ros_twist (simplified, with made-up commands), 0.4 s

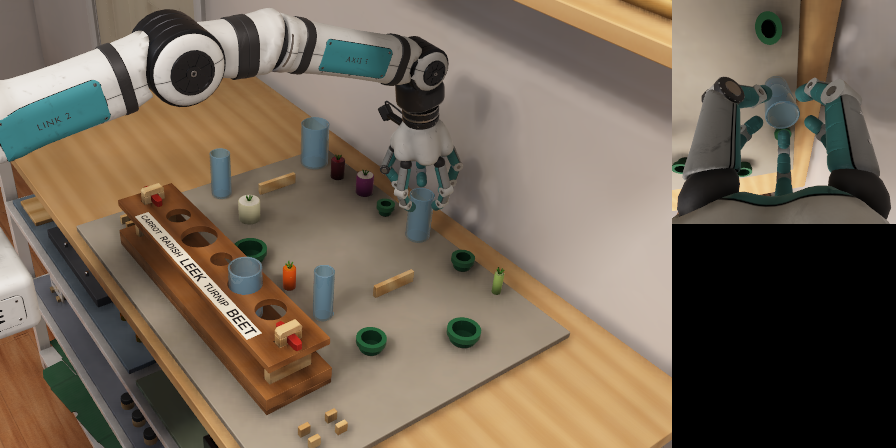R 844 -35 957, 15 -1 -99, 56 -82 9, 57, tips 0 -36 146, 34 -11 147, 21 29 147, -22 29 146, -35 -11 146. Base. Camera 3 -905 1729, 49 65 -58, 82 -58 4

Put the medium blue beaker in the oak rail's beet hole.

twist: {linear: {x: -0.001, y: -0.001, z: -0.016}, angular: {x: 0.00, y: 0.00, z: 0.00}}
gripper: {position: 0.042}
thumb: {thumb_x: 0.000, thumb_y: 0.014, thumb_z: 0.000}
index: {index_x: -0.014, index_y: 0.005, index_z: 0.000}
middle: {middle_x: -0.008, middle_y: -0.011, middle_z: 0.000}
ring: {ring_x: 0.008, ring_y: -0.011, ring_z: 0.000}
little: {little_x: 0.011, little_y: 0.003, little_z: 0.000}
cmd_vel: {linear: {x: 0.000, y: 0.000}, angular: {z: 0.000}}
